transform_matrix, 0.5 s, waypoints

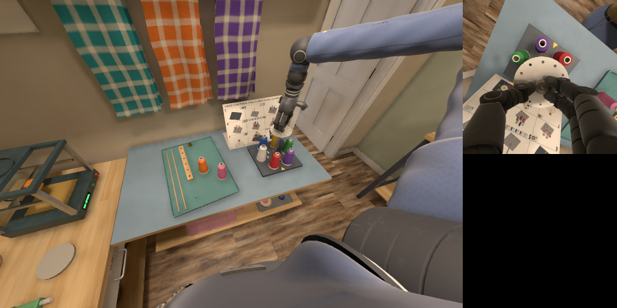R 692 -507 252, -1 0 -100, -48 88 0, 14, tips 0 -18 176, 15 18 178, -15 18 177. Base. Camera 132 -34 763, 65 -21 -73, -31 -95 0
matrix: -0.878 -0.478 -0.008 0.692 -0.478 0.878 0.001 -0.507 0.007 0.005 -1.000 0.252; gripper: 0.014; thumb: 0.000 -0.018 0.176; index: 0.015 0.018 0.178; middle: -0.015 0.018 0.177
base: 0.000 0.000 0.000

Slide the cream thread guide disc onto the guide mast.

matrix: -0.877 -0.481 -0.006 0.692 -0.481 0.877 0.001 -0.506 0.005 0.004 -1.000 0.248; gripper: 0.022; thumb: 0.000 -0.023 0.176; index: 0.015 0.022 0.178; middle: -0.015 0.023 0.178
base: 0.000 0.000 -0.001
